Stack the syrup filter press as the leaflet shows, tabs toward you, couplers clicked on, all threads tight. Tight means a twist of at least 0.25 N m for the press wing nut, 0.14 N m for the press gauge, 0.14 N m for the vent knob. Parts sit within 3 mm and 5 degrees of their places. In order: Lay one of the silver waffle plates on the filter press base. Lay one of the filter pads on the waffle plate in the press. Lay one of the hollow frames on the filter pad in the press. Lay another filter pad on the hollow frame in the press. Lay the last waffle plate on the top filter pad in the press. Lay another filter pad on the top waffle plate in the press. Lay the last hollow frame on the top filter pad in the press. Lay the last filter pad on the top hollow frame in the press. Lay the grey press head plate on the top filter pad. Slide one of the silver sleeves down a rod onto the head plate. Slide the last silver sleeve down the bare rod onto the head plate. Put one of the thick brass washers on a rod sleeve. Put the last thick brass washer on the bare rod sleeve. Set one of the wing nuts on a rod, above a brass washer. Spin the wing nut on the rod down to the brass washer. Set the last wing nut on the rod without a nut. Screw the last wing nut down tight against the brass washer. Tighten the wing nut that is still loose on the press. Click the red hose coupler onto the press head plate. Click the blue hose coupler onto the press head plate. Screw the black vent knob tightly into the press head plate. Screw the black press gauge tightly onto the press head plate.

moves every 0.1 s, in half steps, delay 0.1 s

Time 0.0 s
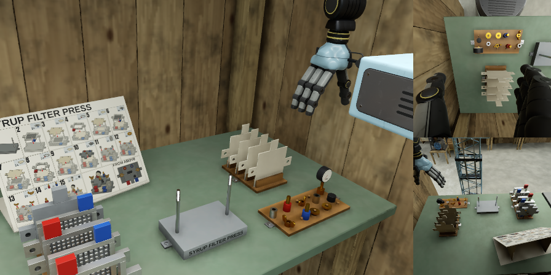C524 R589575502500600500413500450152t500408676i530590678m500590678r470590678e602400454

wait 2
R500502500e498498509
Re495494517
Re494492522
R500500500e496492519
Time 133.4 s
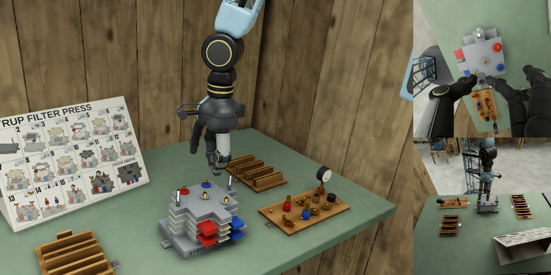C524 R501600440500600500463500593015t500479675i530595676m500517678r470602674e546425423

R429508471500468502500e477528496
R458520484500482502500e484530503
R482526493500492502500e486528503
R496518499e490516500
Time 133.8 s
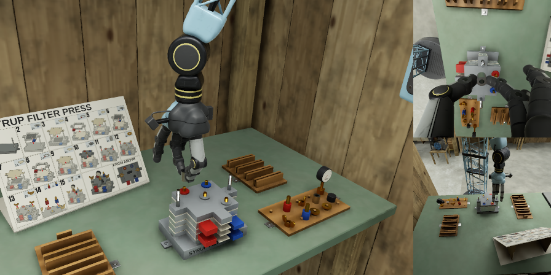C524 R488603435500600500445500584015t500479675i530595676m500517678r470603674e542432422

R500506498
hold
R502498500500500500500
hold
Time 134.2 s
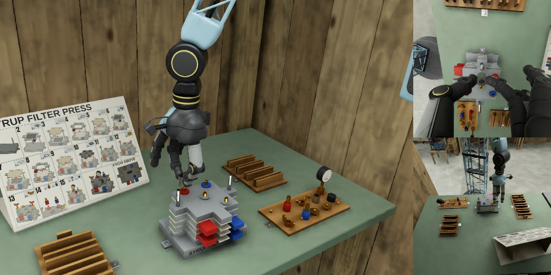C524 R488604434499600500445500583015t500479675i530595676m500517678r470603674e541432422

R500500500
R495502497
R491506494502500502500
R488506492
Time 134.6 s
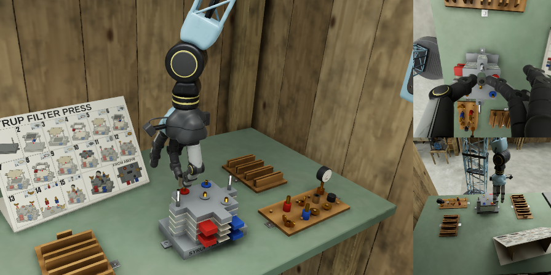C524 R487605434499600500445500583015t500479675i530595676m500517678r470603674e541432422

R488506492502500502500
R493508497
R498512500
R500514500
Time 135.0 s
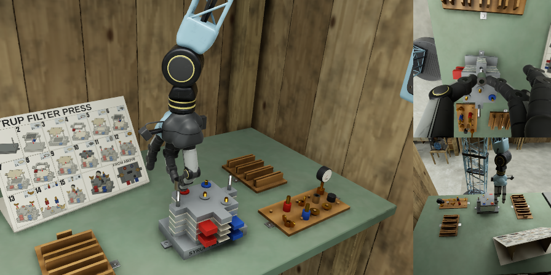C524 R485607433499600501445498583015t500479675i530595676m500517678r470603674e538433420

R500514500
R502510500
R502504500
hold
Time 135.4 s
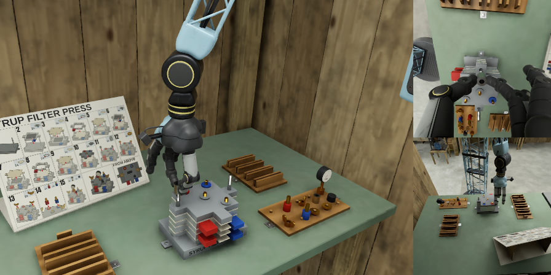C524 R485609433499600501445498583015t500479675i530595676m500517678r470603674e537436420

hold
R500508500
R500520500
R502534500
R502540500
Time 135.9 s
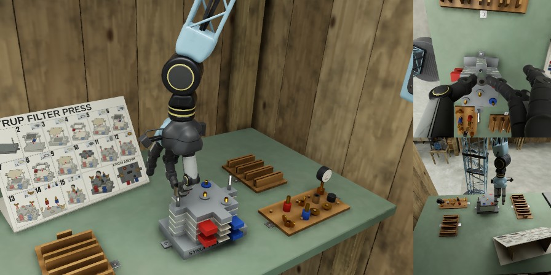C524 R485611433499600501445498583015t500479675i530595676m500517678r470603674e536438420

R500534500
R500524500
Rt500511496m500484494
Rm500483494
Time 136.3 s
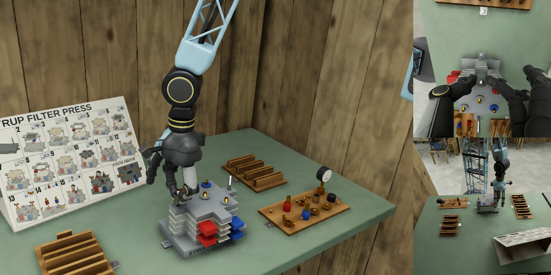C524 R485618433499600501445498583015t500478676i530595676m500517677r470603674e534443420

hold
hold
R500502498t500508497m500487495r500504497
Rt500503499m500496498r500502499
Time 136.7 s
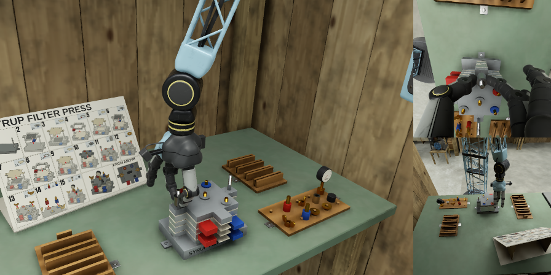C524 R485619433499600502445498583015t500479676i530595676m500517678r470603674e534444420

Rt500499500m500500499r500501500
R502498500m500500499
Rt500499500m500499500
R500496502t500499500m500501500r500499500
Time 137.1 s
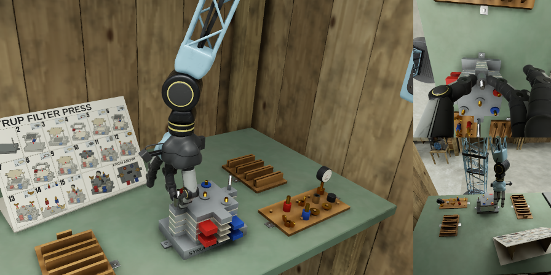C524 R485619433499600502445498583018t500477676i530595676m500519678r470602674e533444420

R500482500t500496500i500505498m500504500r500504498
R502462500t500493500i500513493m500508500r500510493
R502436502t500494500i500517491m500506500r500515490
R509422504500498500500t500497500i500516490r500513491
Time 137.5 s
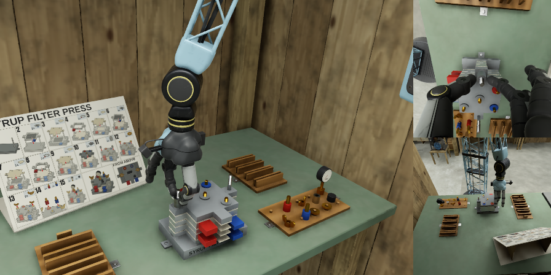C524 R486614433499600502445498583028t500473676i530603672m500524678r470608670e536437419

R527434513500494500500t500501500i500514491r500512491
R552460525500490500500t500501500i500512491
R579490538498486498500i500509493r500505495e559482544
R599508550498482498500r500503497e568496556
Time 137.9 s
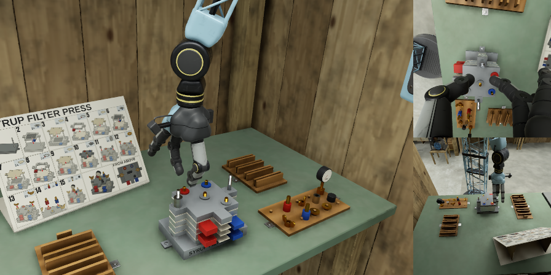C524 R493602437498600502440497580031t500472676i530621660m500526678r470622660e545428423

R612518554498480498500e573502559
R614516553500478498500e571502553
R614516553500478498500r500501499
R612516554500480500500
